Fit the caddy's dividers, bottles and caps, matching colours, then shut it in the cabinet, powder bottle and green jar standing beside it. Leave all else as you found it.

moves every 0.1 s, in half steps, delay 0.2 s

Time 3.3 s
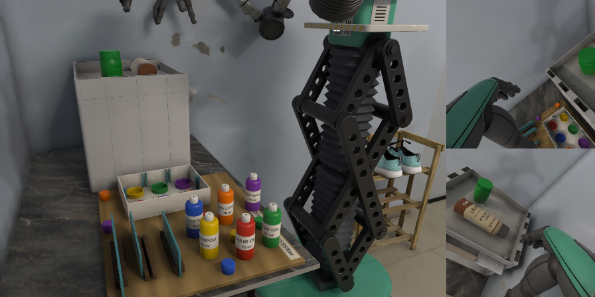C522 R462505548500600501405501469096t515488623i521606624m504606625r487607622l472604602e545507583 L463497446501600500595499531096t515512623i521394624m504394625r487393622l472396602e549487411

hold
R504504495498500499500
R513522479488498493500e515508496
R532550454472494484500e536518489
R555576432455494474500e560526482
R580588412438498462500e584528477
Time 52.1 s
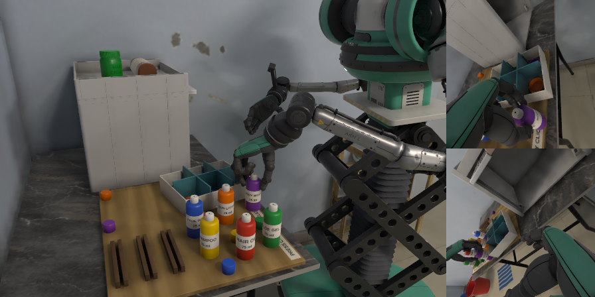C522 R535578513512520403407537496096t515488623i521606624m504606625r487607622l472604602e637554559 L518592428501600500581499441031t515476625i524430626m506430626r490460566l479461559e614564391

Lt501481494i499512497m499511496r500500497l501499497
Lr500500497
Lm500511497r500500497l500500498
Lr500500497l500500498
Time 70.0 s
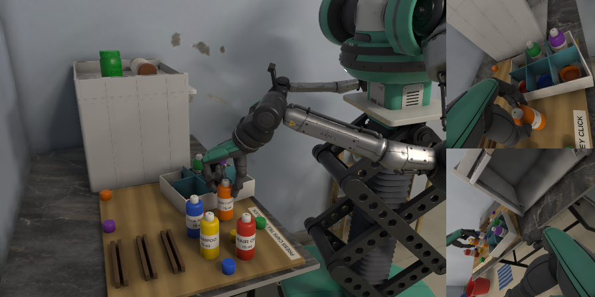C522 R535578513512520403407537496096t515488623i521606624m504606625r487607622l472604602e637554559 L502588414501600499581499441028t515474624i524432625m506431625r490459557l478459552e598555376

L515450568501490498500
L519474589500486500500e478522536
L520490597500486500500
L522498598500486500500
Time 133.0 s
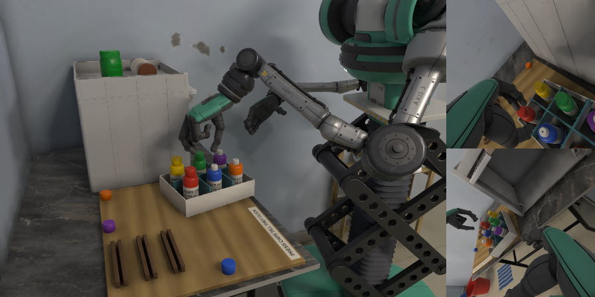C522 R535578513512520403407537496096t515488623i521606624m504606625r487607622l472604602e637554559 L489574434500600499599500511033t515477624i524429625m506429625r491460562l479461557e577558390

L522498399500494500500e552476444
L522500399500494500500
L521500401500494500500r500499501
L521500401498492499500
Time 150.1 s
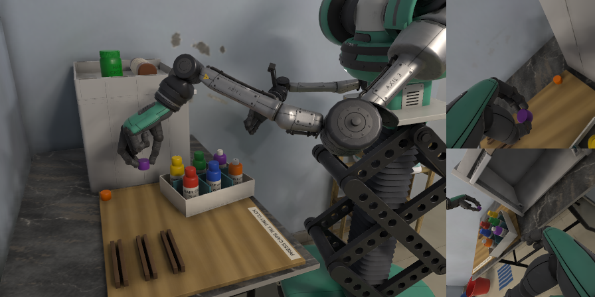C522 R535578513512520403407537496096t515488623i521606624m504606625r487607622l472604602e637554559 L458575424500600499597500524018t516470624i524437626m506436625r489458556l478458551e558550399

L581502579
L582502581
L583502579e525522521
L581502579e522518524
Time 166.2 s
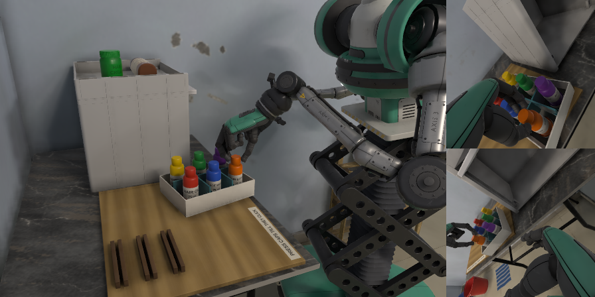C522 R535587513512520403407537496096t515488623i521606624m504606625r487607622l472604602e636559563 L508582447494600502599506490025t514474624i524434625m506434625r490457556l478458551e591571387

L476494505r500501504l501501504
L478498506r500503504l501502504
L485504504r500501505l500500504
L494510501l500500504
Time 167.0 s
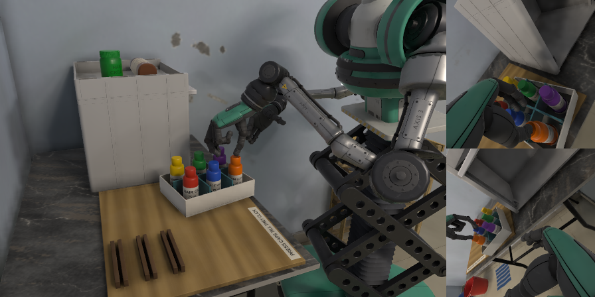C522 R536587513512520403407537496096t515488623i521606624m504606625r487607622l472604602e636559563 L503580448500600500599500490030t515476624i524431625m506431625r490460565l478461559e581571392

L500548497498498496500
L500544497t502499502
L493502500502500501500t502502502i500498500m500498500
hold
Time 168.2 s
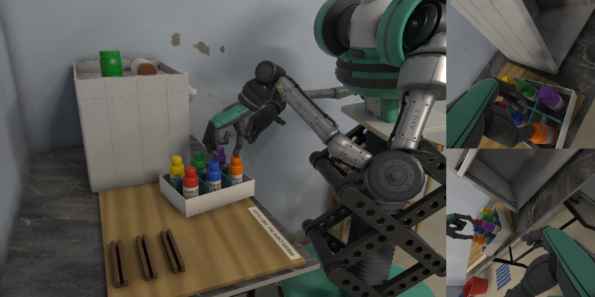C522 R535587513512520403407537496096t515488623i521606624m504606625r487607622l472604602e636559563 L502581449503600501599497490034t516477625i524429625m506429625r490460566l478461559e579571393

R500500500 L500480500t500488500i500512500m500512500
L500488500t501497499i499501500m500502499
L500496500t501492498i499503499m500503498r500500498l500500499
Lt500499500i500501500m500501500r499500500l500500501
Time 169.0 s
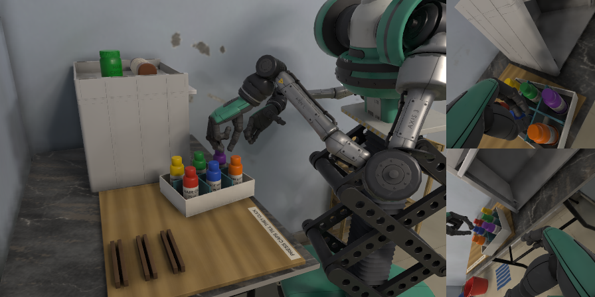C522 R535587513512520403407537496096t515488623i521606624m504606625r487607622l472604602e636559563 L502577448503600501599497490005t515462624i524441625m506443625r490460565l479461559e578571394

L521510495t499518502i500487501m500485501r500500502l500500502
L529504494t500517502i500488501m500487501
L528502496
L520504497
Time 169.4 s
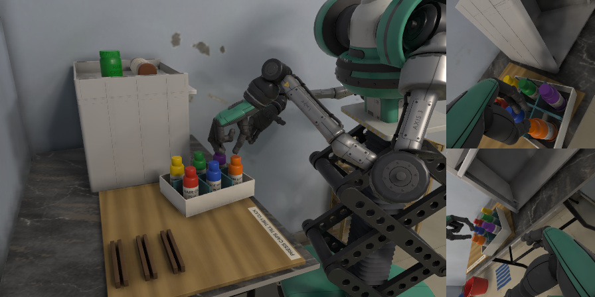C522 R535587513512520403407537496096t515488623i521606624m504606625r487607622l472604602e636559563 L505579448500600500599499490023t515471624i523433625m506433625r490460565l479461559e581571392

L510514497498500499500t500501500
L503524500t500496500i500502500m500501500
L499524502t500490500i500508500m500507500
L497514500t500488500i500512500m500511500
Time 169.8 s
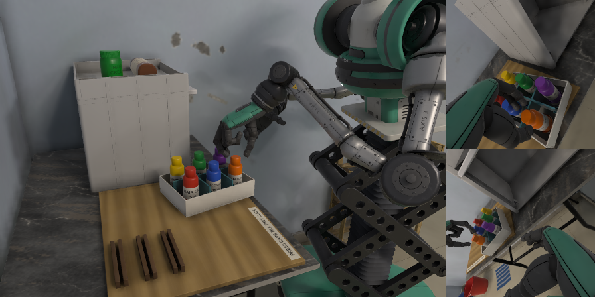C522 R535587513512520403407537496096t515488623i521606624m504606625r487607622l472604602e636559563 L509581447501600499599499490034t515478624i524429625m506429625r490460566l479461559e585571390

Lt500490500i500511500m500512500
Lt500498499i500500499m500499499
Lt501491497i499500498m500500498r500500498l500500498
Lt501485495i499503498m500503497r500500497
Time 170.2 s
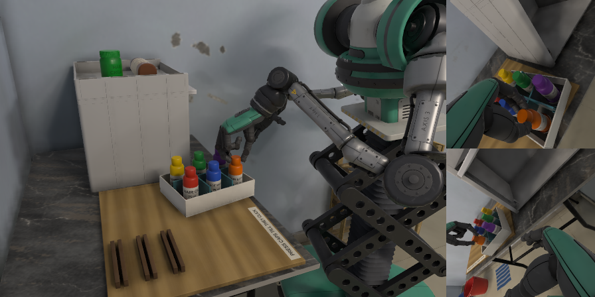C522 R535587513512520403407537496096t515488623i521606624m504606625r487607622l472604602e636559563 L508584447501600499599499490020t515472626i524438626m506436626r490460566l479461559e586572390

L500496500t501487496i499505498r500500497l501500497
L500488500i499508498m500508497r500500497
R500500500 L500488500r500500497l501499498
Lt500492498i499505499m500506498r500500497l500500498
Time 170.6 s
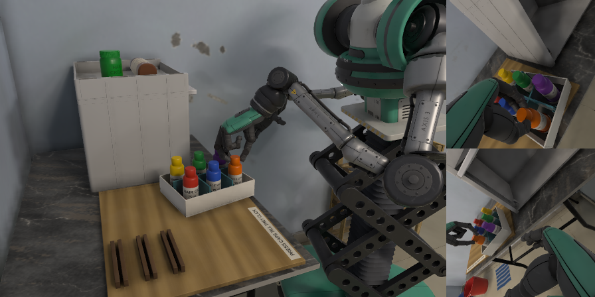C522 R535587513512520403407537496096t515488623i521606624m504606625r487607622l472604602e636559563 L508583447501600499599499490019t516469624i524435625m506434625r490460563l479461557e586572390

Lm500505499r500500497l500500498
Lt500490497i499505499l500500498
Lt501488497m500506498r500499497l500499498
Li499506498m499507497l500499498
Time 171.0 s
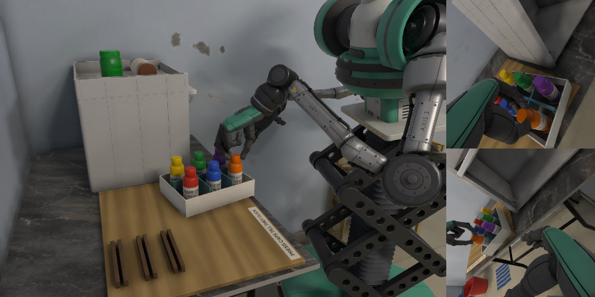C522 R535587513512520403407537496096t515488623i521606624m504606625r487607622l472604602e636559563 L508582447501600499599499490019t515470624i524436625m506434625r490460559l479460554e586572390

Lt501487496
Lr499499499l500499499
hold
L500500500r500498499l500499499
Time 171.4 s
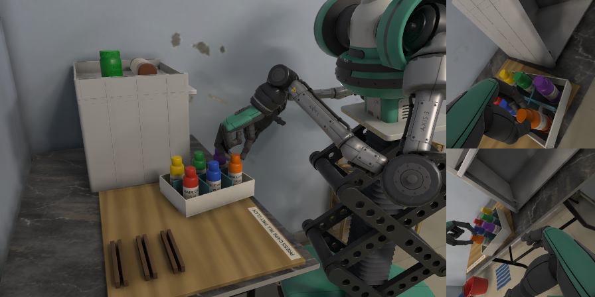C522 R535587513512520403407537496096t515488623i521606624m504606625r487607622l472604602e636559563 L508582447501600499599499490019t515469624i524436625m506435625r490459557l478459552e586572390

L500506500
L502510501t501493498i499503499m500504499
L502508501t500499500i500501500m500501500r500501500l500500501
Lt500501500i500499500m500499500
Lt500501500i500498500m500498500
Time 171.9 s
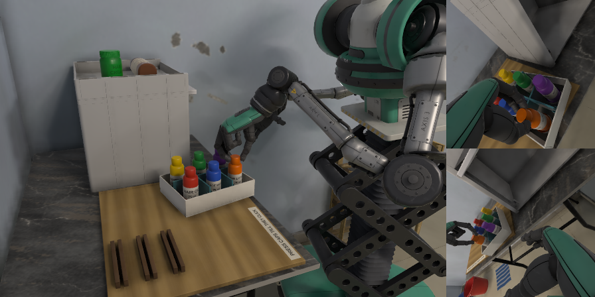C522 R535587513512520403407537496096t515488623i521606624m504606625r487607622l472604602e636559563 L508584447501600499599499490019t515469624i524436625m506435625r490457556l478458551e586572390

L500494500t500501500i500498500m500498500
L500478500t500501500i500498500m500498500
L500456500t500501500
L500438500t500502500m500501500r500501502l500501501
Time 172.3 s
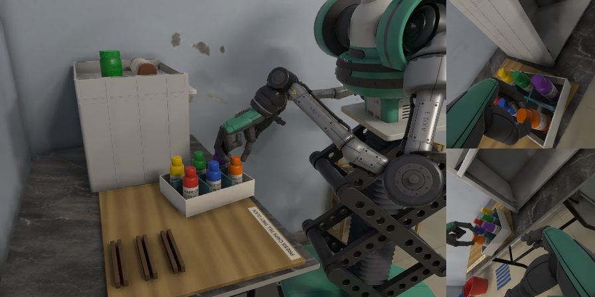C522 R535587513512520403407537496096t515488623i521606624m504606625r487607622l472604602e636559563 L509584447501600499599499490023t515471624i524434625m506433625r490458556l478458552e586572390

L500426500t500502500i500499500m500501500r500501504l501502503
L500424500t500502500m501500500l501502505
L500432500r500500506
L500448500t500501500l500500503
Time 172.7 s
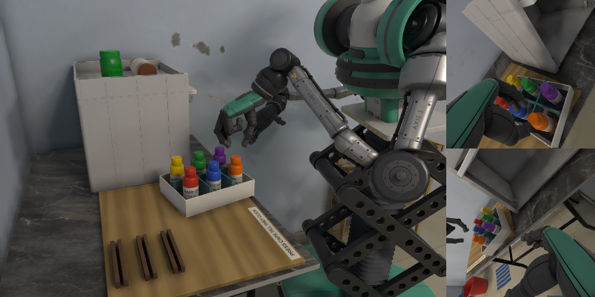C522 R535587513512520403407537496096t515488623i521606624m504606625r487607622l472604602e636559563 L508572447501600499599499490026t515473624i524433625m506432625r490459558l478459553e579571393

L500466500r500500504
L500484500l500500502
Lr500500502
hold
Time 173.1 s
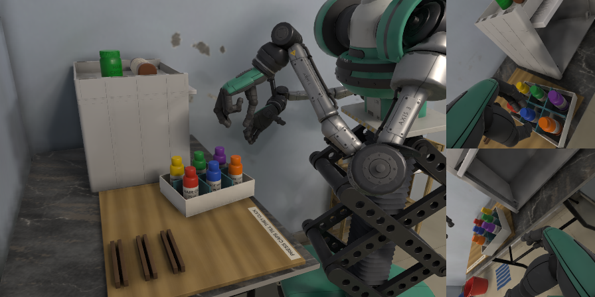C522 R535587513512520403407537496096t515488623i521606624m504606625r487607622l472604602e636559563 L508560447501600499599499490027t515474624i524432625m507432625r490460564l478460558e571568396

hold
Ll501501501
L500500500497504500500
L501502498492508504500
L501502498486514505500
L501504498478522506500e498492489
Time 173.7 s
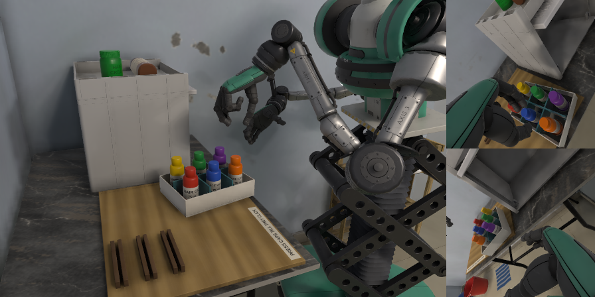C522 R535587513512520403407537496096t515488623i521606624m504606625r487607622l472604602e636559563 L508560447501600498599499489027t515474624i524432625m507432625r490460566l479461560e571568396

L500506497472528507500
L501506496466532509500e498490486
L500508493460538510500e496492485
L499508492454544511500e496490482
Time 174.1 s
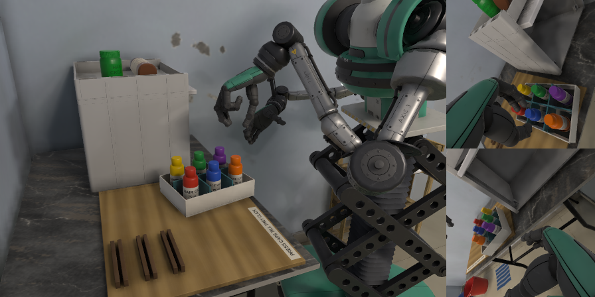C522 R535587513512520403407537496096t515488623i521606624m504606625r487607622l472604602e636559563 L508561446495599484597500474027t515474624i524432625m507432625r490460566l479461560e570566393

L499508492447548511500e494486478
L497506490443552510500e494482478
L497506488436554510500e496480475
L497506488431556509500e497480473
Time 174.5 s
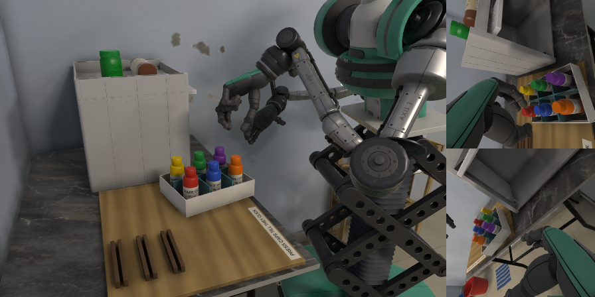C522 R535587513512520403407537496096t515488623i521606624m504606625r487607622l472604602e636559563 L507562444478587456584493446027t515474624i524432625m507432625r490460566l479461560e569564389

L496506489427560508500e497478470
L495506486422562507500e498478469
L494504488418562507500e501476468
L497502490416562505500e500474470
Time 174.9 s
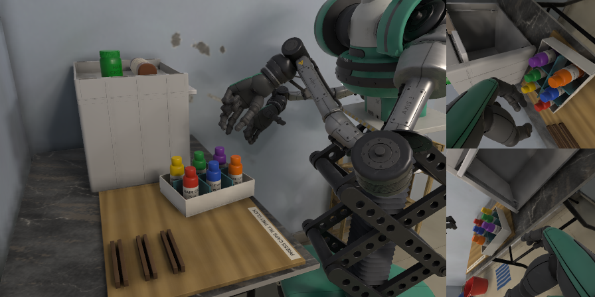C522 R535587513512520403407537496096t515488623i521606624m504606625r487607622l472604602e636559563 L505562440450556434557465426027t515474624i524432625m507432625r490460566l479461560e568559384

L498502493415560504500e503472470
L500506497412560502500e504474471
L501506498410558501500
L504508501413556500500e505472469
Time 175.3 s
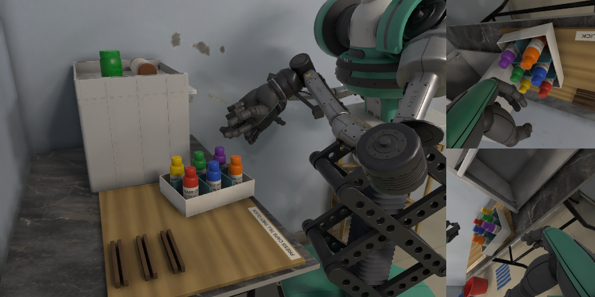C522 R535587513512520403407537496096t515488623i521606624m504606625r487607622l472604602e636559563 L503561439419514443528423442027t515474624i524432625m507432625r490460566l479461560e568554377

L507512500414554499500e510476473
L512516504415552497500e510476473
L514516505418548497500e507474473
L515520503422546497500e511476476
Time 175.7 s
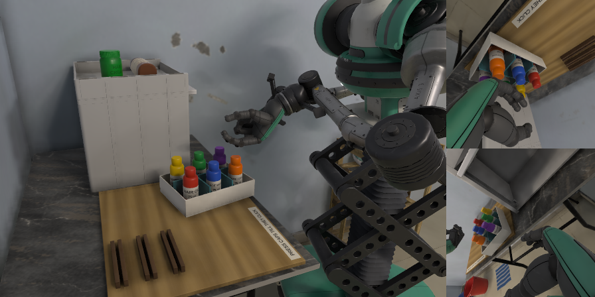C522 R535587513512520403407537496096t515488623i521606624m504606625r487607622l472604602e636559563 L504562440402489481513401493027t515474624i524432625m507432625r490460566l479461560e570548371

L516522502427542498500e512478477
L520524500431540496500
L520522500435536497500
L520524500442532497500
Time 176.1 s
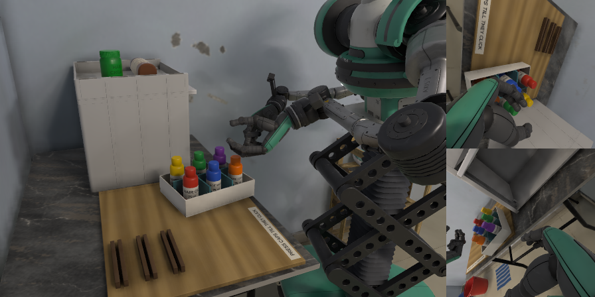C522 R535587513512520403407537496096t515488623i521606624m504606625r487607622l472604602e636559563 L507567442403492522517412544027t515474624i524432625m507432625r490460566l479461560e572543365

L518522499450528498500
L517520497457524498500
L515516496464520498500
L514514498470516497500
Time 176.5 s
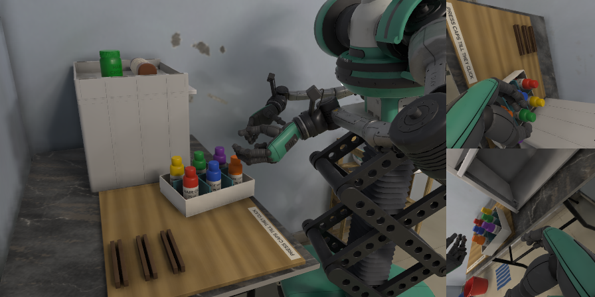C522 R535587513512520403407537496096t515488623i521606624m504606625r487607622l472604602e636559563 L511572443411509545529437572027t515474624i524432625m507432625r490460566l479461560e574539362

L511510498478512499500
L507506498486508499500
hold
hold
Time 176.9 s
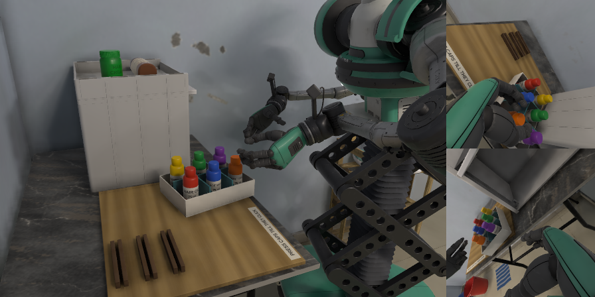C522 R535587513512520403407537496096t515488623i521606624m504606625r487607622l472604602e636559563 L515576443417522552538454580027t515474624i524432625m507432625r490460566l479461560e576537360

L500500500500500500500
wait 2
Lt503499500i500496501m500499500
Lt525490499i501481501m500489503r499500502
Lt545469487i503451492m500464504r498494531l500501511
Lt547451471i502441480m499435491r494454554l493481538
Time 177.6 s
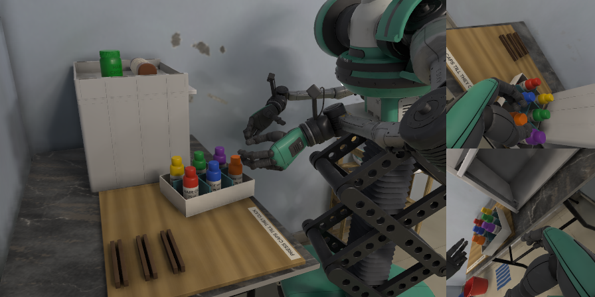C522 R535587513512520403407537496096t515488623i521606624m504606625r487607622l472604602e636559563 L515576443418523553539456581028t516474624i524431625m507432625r490460566l479461560e576536360

Lt523441458i501451474m498438481r488410535l483440539
Lt495449460i500476483m498461479r492411502l479423514
Lt487471477i500491492m499483487r500443478l487438486
Lt489489493i500495494m499491491r503478484l496472483
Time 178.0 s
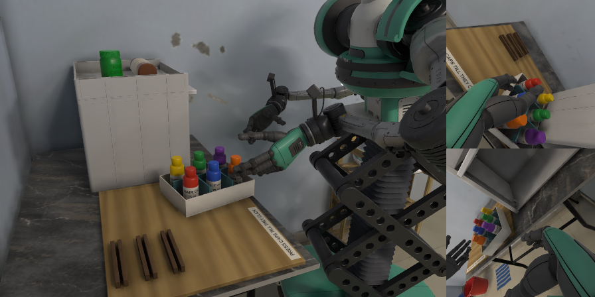C522 R535587513512520403407537496096t515488623i521606624m504606625r487607622l472604602e636559563 L515576443418523553539456581043t571426597i526369609m506368620r481414622l472440600e576536360

Lt494497500m500494493r503491491l501491492
Rt504502501i500502499 Ll501497497
Rt531521502i501510496m500507499r500502499 Lm500498498
Rt555551491i503526485m500518496r499512496l498503498
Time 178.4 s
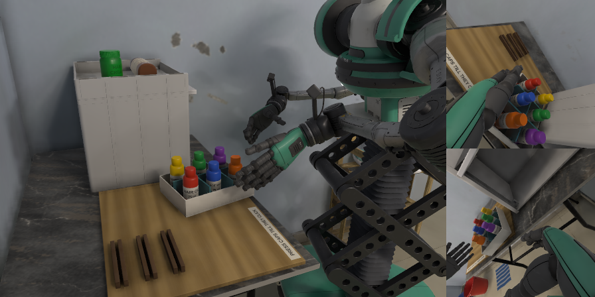C522 R535587513512520403407537496096t515488623i521606624m504606625r487607622l472604602e636559563 L515576443418523553539456581029t558397574i526358598m504349604r482356599l459379587e576536360

Rt553577471i505533477m500531489r497520491l494509493
Rt518586455i504527478m500536480r496531480l490517485 Lt501500500
Rt488565462i503517483m500523485r496524483l491516485
Rt479535479i501507492m501511491l494510489 Lt499500500
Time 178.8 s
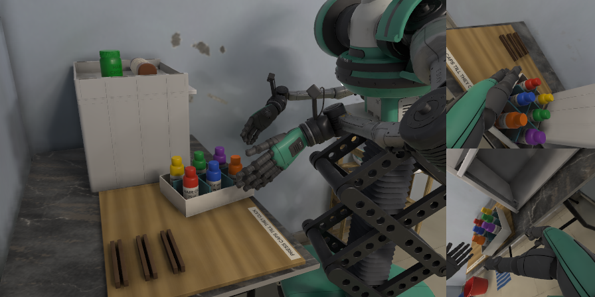C522 R535587513512520403407537496076t572536614i524628612m504626621r486619617l470607601e636559563 L515576443418523553539456581030t556396575i526357597m505347602r483355597l460377586e576536360

Rt486514492i501502497m501505495r499505494 Lt497499500
Rt491506497m500504496r500503496l498503496
R494498491i500501499r500502497l499503497 L499502502t499499500
R480492473501500498500i500501499 L495508504t501500500
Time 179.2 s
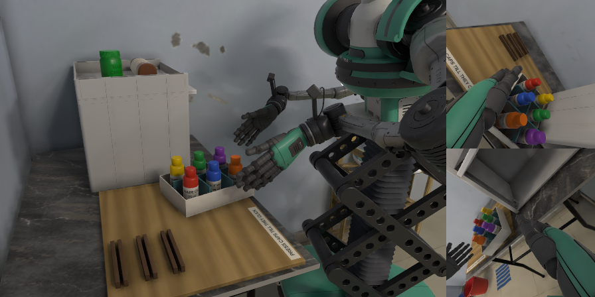C522 R535587513512520403407537496030t560601576i526641600m505651605r482643600l461620589e636559563 L515576443418523553539456581030t556396575i526357597m505347602r483355597l460377586e576536360

R464486454502500497500i500501498l499502497 L489514504
R450482433502500497500i500501498l500502497 L488514506t501500500
R439480420502500497500l500500499 L488514506t502501500
R436478415504502495500i500501499 L488514506498500499500t499500500
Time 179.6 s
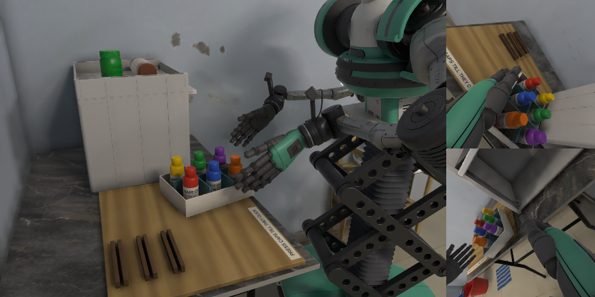C522 R531586508512520403408538496029t555604575i526641600m504653602r482645597l460623586e632562564 L514578443418523553539456581029t555396575i526357597m505347602r483355597l460377586e575537361

R436476415504502495500i500501499e416546475 L485516507
R437476414504502495500i500501498e412546460 L484518508t499500500
R438484412502502494500i500502498 L482520507
R441500412504502495500i500501498 L481518509t501500500
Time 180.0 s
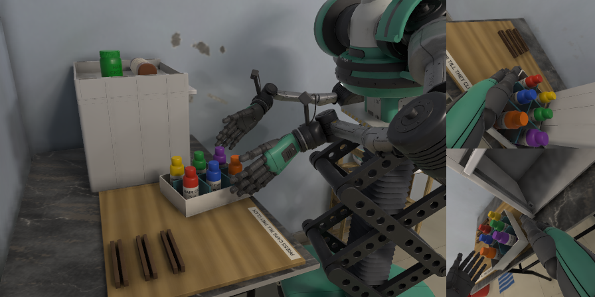C522 R518581490513522403409541497028t555604575i526640601m504653602r482645597l460623585e616571563 L511581445418524552539456581029t555396575i526357597m505347602r483355597l460377586e573539363

R452518417 L481516506
R465534427 L484514505
R470538440i500501499 L485510504
R467526453i501505494 L485506504
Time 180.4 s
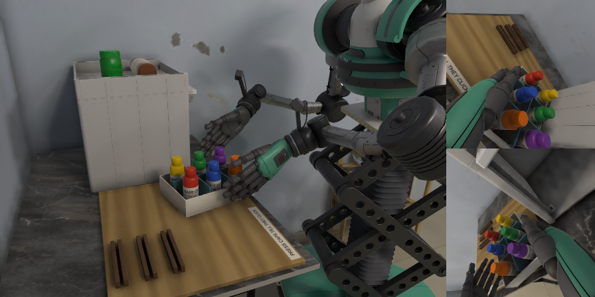C522 R506581472513523404410544499028t555604575i526639602m504653602r482645597l460623585e599578552 L507585446418524552539456581030t556396575i526357597m505347602r483355597l460377586e571541365

R466514462e456500485 L485506504
R464508468e452498497 L486506502
R471506479e464498495 L489504502
R486502489 L494502501
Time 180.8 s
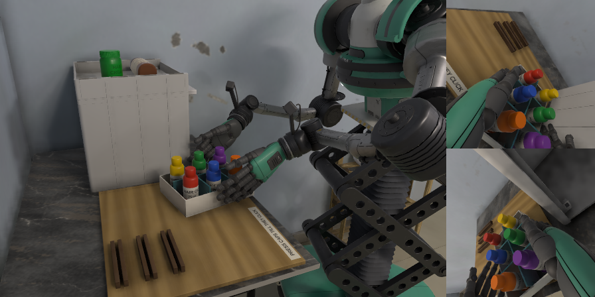C522 R499587461513523404410544499028t555604575i526641600m504653602r482645597l460623585e591579545 L503587447418524552539456581030t556396575i526357597m505347602r483355597l460377586e569542366

hold
hold
R502500501498500499500
R500500500
